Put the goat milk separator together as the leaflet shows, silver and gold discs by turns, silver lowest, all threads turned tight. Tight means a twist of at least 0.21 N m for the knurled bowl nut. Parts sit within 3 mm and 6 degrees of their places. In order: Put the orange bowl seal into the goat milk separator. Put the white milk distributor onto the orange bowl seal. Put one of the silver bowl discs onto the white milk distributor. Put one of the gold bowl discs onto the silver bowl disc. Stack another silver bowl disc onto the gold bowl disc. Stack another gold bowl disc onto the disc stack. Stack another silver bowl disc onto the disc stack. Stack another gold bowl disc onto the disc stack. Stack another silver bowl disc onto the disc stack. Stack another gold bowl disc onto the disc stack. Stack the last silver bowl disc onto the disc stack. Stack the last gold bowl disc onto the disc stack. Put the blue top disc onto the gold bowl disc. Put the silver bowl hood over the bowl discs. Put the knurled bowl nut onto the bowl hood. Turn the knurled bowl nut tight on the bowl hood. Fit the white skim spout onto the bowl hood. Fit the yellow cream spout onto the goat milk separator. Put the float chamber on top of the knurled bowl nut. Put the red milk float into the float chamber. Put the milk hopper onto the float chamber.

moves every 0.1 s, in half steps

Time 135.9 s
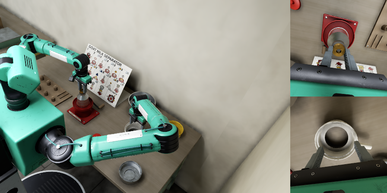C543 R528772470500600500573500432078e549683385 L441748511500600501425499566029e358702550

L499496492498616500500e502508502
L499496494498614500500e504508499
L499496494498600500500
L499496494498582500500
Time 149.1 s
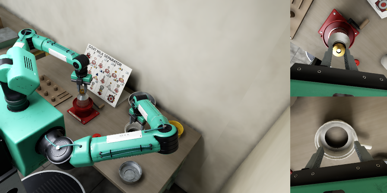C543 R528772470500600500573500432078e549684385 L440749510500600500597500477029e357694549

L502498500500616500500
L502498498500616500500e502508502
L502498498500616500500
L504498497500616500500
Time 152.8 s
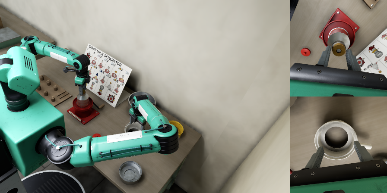C543 R528772470500600500573500432078e549684385 L441749511500600500515500599039e358705550

L497496496500456500500
L497496496500426500500
L498496498500402500500
L498498498500390500500e498490500
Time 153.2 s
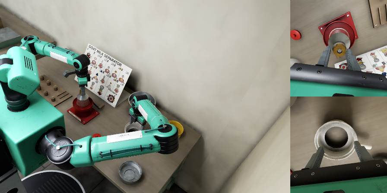C543 R528772470500600500573500432078e549684385 L441749510500600500458500591039e358705550

L498498498500386500500
L498498498500386500500
L500498498500386500500
L500498500502384500500e502492500
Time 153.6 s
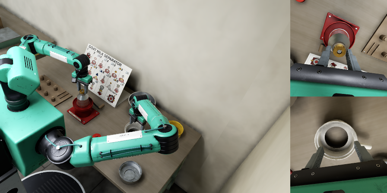C543 R528772470500600500573500432078e549684385 L441749510500600499405500531039e358703550

L498498500502384500500
L498498498500386500500
L498500498500386500500e500494500
L498500498500384500500
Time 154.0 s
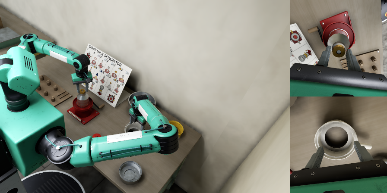C543 R528772470500600500573500432078e549684385 L441749510500600500413500450039e357701550

L498498498500384500500
L498498498500386500500e498492500
L498498500500386500500
L498498498500386500500
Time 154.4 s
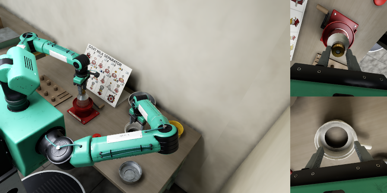C543 R528772470500600500573500432078e549684385 L441749510500600500479500402039e357700550

L500498498500384500500e500490500
L500498498500384500500
L498498500500386500500
L498500498500386500500
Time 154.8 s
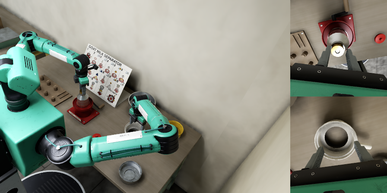C543 R528772470500600500573500432078e549684385 L441749510500600500558500419039e357698550

L498500498500386500500e500492500
L498498498500400500500
L498498500500420500500
L498500500500444500500
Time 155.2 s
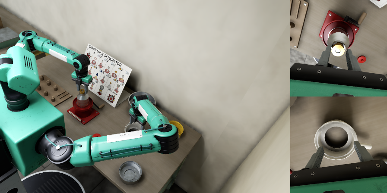C543 R528772470500600500573500432078e549683385 L441749510500600500596500472039e357696550

L500500498500464500500
L498498498500482500500
L498498498
L498498498502498500500
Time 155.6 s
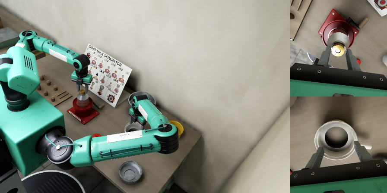C543 R528772470500600500573500432078e549683385 L441749510500600500599500484039e357696549

L498498498502500500480
hold
hold
hold
hold
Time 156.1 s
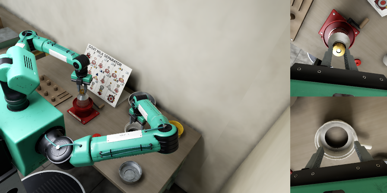C543 R528772470500600500573500432078e549683385 L440749510499600501599501484029e357696549

L502500500500522498500e498500500
L502500500500554498500
L502498500498584498500
L502498498498602498500e502508500
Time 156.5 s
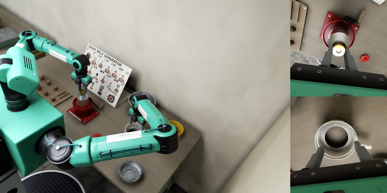C543 R528772470500600500573500432078e549684385 L440749510500600500588501452029e357697549

L504498497500612498500
L504498497500616498500
L504498497500618498500
L504498497500618498500e504508499
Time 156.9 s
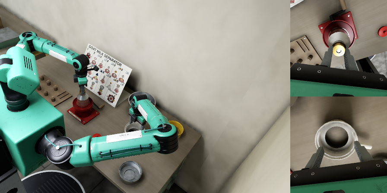C543 R527772471500600500573500432078e549684385 L440749511499600500525500403029e357699550

L505498495498616498500
L505498495498616498500
L505498495498606498500e502510502
L505498493498592498500
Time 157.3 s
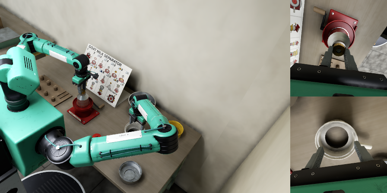C543 R527772471500600500573500432078e549684385 L440749511499600500448500415029e357700550

L505498493498560498500
L503498494498528498500
hold
hold
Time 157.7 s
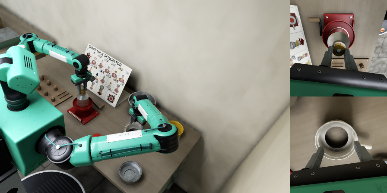C543 R528772470500600500573500432078e549683385 L440749511499600500427500432029e357701550

L503498494498522498500
L505498493498544498500
L503498492498556498500
L503498492498558498500
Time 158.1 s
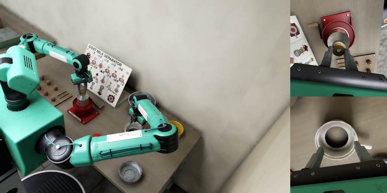C543 R528772471500600500573500432078e549683385 L440749511500600500412500452029e357701550

L503498492498558498500e502502500
L503498492498558498500e502502500
L503498492498560500500e506500499
L503498492498560500500e502506502
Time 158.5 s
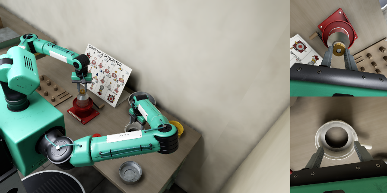C543 R528772471500600500573500432078e549684385 L440749511500600501400500491029e357701550

L503498492498560498500
L501498492498560498500
L501498492498560500500
L501498492498558500500
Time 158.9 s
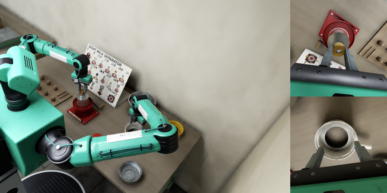C543 R528772470500600500573500432078e549684385 L440749511499600500405499532030e357703550

L500498500500486500500
hold
L500498500
hold
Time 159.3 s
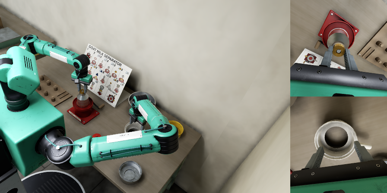C543 R528772470500600500573500432078e549684385 L440749511499600500403499525029e358703550

hold
R496510501
R493522505
R493536505
R493542505
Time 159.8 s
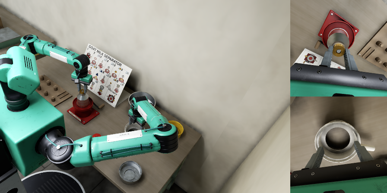C543 R527776471500600500573500432078e549686387 L440749511499600500403499525029e358703550

R496540501
R498528500
R498514498
R498504498500500500515 L500498498500502498515
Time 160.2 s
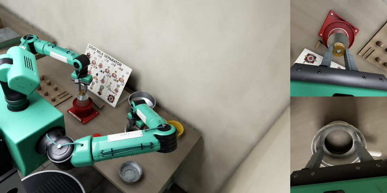C543 R526783472500600500573500432078e549689390 L440749511499600500403499525029e358703550

hold
hold
R500498500
hold
hold
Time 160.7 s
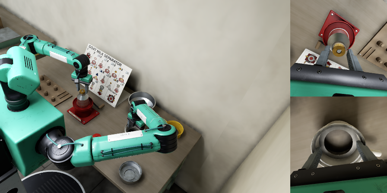C543 R526783472500600500573500432089e549689390 L441749511500600500403500526044e357703550

hold
R498482498 L498482500
R492464501500506500500 L496466503
R471440512502524500500e491466511 L489450511502494500500
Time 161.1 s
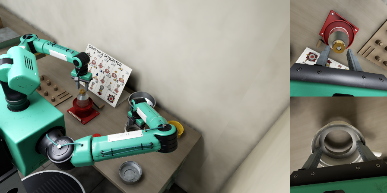C543 R526779472500600500570500429089e549688389 L440745511500600500403500526044e357702550

R444424522500544498500e484454530 L477450527502488500506
R424410534500562498500e476444546 L458466560500478500500e439484498
R412406540500574498500e471442552 L437490589498468500500e411500496
R405406543500582500500e464436559 L427504606500462500500e400510489
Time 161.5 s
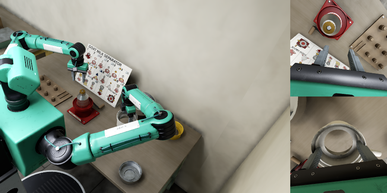C543 R509760479500600500531500405089e545676396 L431739526500600500400500507050e345699549

R403410541500586500500e456434562 L426512609500460500500e405514486
R401412543502590500500e448434563 L428514608502458500500e413514483
R401416543502592500500e442434564 L429512606502458500500e422512478
R399420544502592500500e434434563 L427510606502458500500
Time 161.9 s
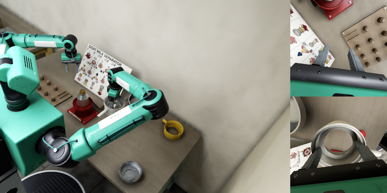C543 R488742489500600500467500406089e534662409 L416742549500600500403500477050e326701546

R399424544500592500500e424434563 L427506606502460500500
R395430546502594500500e415436562 L433504602502464500500
R391434549502592500500e407438561 L439502591502468500500
R388444549502590500500e399444562 L456504564500478502500
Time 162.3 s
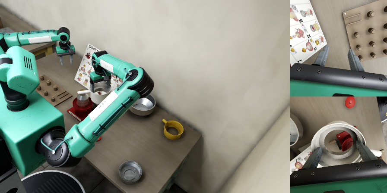C543 R465728499500600500415499447089e516647422 L402744570501600500412501453050e315703542

R386458550502588500500e393454563 L473504540500488502500
R386486550504582499500e392470565 L490502517502494500500
R395516546504574501500e396486564 L498498502502498500500
R424554532502564502500
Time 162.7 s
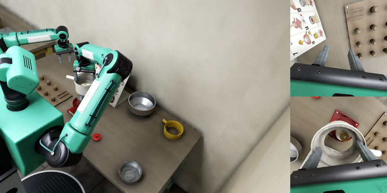C543 R442728510499600500400499501089e493639434 L399744573500600500413500450050e313703541

R458582518502552500500
R485596506502530500500
R498590498
R501568496
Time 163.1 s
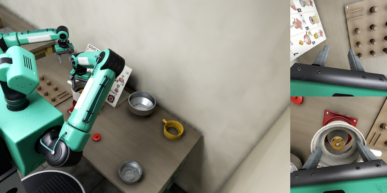C543 R438747511500600501402500520089e486644444 L399744573500600500413500450050e313703541

R501548496500500502500
R502524498
hold
hold
hold
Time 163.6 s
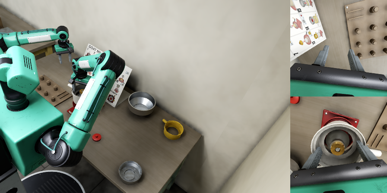C543 R438752511499600501402499520089e486647446 L399744573500600500413500450050e313703541

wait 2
R501496496 L501498496
hold
L501496496
L502496498
hold
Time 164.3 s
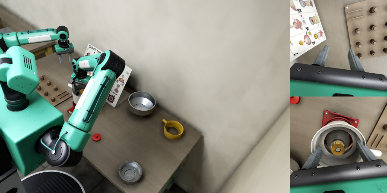C543 R438751511499600501402499520089e486647446 L400744573500600500413500450050e313703541

R502500498
R501506496
R503512496
R501516496
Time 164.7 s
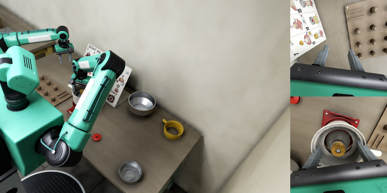C543 R439753511499600501402499520089e486648446 L400744573500600500413500450050e313703541

R501518496
R499520496
R500520498e504520514
R500520498e510524513
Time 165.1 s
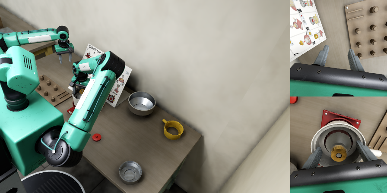C543 R439758511499600501402499520089e486650448 L400744573500600500413500450050e313703541

R502516498e512524513
R501510496e509518509
R499504496e503510506
Re501508504
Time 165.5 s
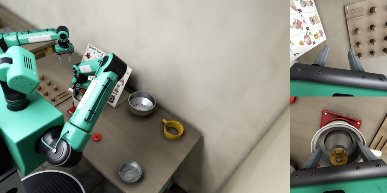C543 R439760511499600501402499520089e488653449 L400744573500600500413500450050e313703541

hold
R502498498500500500490
R502498498
R500498498500500500493
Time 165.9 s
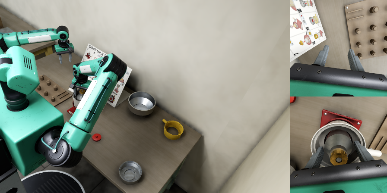C543 R439760511499600500402499520079e488653449 L400744573500600500413500450050e313703541

hold
hold
hold
R501478496
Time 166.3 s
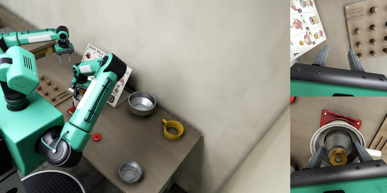C543 R439760511499600500402499520076e488653449 L400744573500600500413500450050e313703541

R501456496
R500432498502502500500
R504420497502500500500
R531426492500488500500
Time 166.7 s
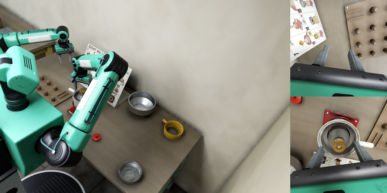C543 R439746511499600501402499520076e489647445 L400744573500600500413500450050e313703541

R565442487498474500500
R602468480498462500500
R628488477498452500500
R640502473498446500500
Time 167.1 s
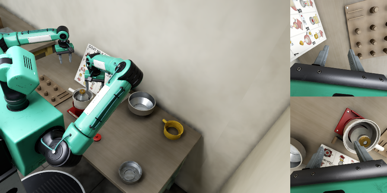C543 R462740507499600500401499490076e505648434 L400744573500600500413500450050e314703541

R640508473500444500500e591538443
R638516474500442500500e583540445
R638520474498440500500
R638524474498438500500
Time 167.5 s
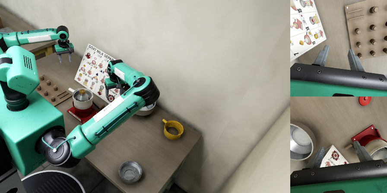C543 R492744503499600500414499450076e524657422 L400744573500600500413500450050e313703541

R638526474500438500500
R636528476500436500500e554552452
R634530476500434500500e545550458
R634534476500434498500
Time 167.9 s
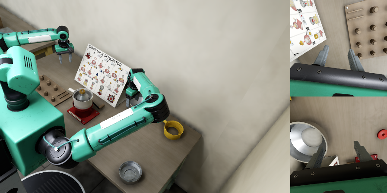C543 R521751498499600500446499416076e537668410 L400744573500600500413500450050e313703541

R636538476500436498500
R634538476500436500500
R634540476500436500500
R632542476500438500500e519552489
